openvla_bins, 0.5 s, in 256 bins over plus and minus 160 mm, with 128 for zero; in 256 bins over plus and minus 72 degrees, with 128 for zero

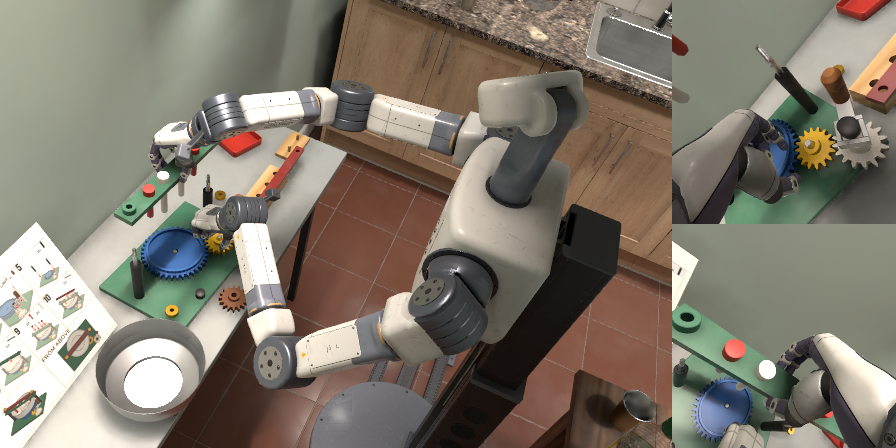R -340 -110 1267, -19 64 74, -88 -45 16, 35, tips 16 21 124, 24 72 125, 8 72 125, -10 43 56, -22 42 51. L -287 36 1444, -18 65 74, 74 58 -34, 21, tips 15 -21 124, 16 -71 125, 6 -44 68, -10 -41 60, -22 -41 54. Base. Camera 1227, 17 -65 -74

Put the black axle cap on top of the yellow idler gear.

128 128 128 128 128 128 54 128 128 128 128 128 128 128 128 128 128 128 128 128 128 128 113 201 90 132 113 111 57 128 128 128 128 128 128 128 128 132 128 127 131 128 129 130 128 128 128
